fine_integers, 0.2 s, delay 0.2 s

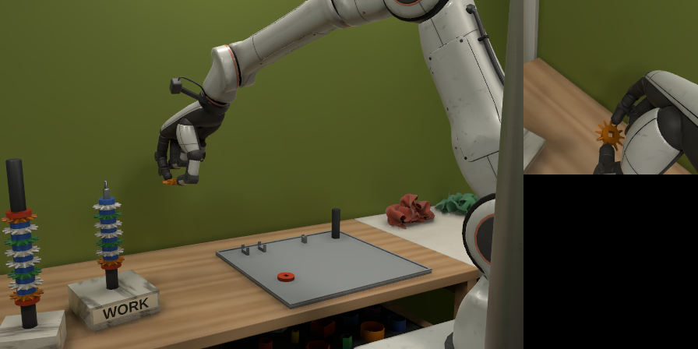R 695 283 219, -2 16 -99, 98 22 2, 22, tips 24 37 155, 24 97 157, 9 63 95, -14 59 85, -30 57 77. Base. Camera -384 588 448, 89 -42 -19, -43 -90 -1
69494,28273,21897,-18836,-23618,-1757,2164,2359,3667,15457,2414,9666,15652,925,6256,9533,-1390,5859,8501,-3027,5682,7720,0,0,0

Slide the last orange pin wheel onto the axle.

64189,35299,25580,-21562,-21636,-1932,684,2384,3988,15358,2478,9271,15528,927,6255,9544,-1442,5894,8407,-2991,5736,7681,22,-23,0
